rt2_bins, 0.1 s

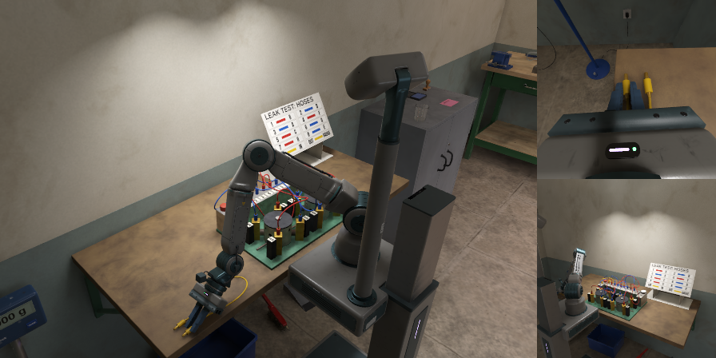R 254 547 18, -9 77 -63, 99 13 2, 12. Base. Camera -557 998 1094, 62 -59 -52, -68 -73 1

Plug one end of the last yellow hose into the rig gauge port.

0 128 128 136 128 128 128 255 128 128 128
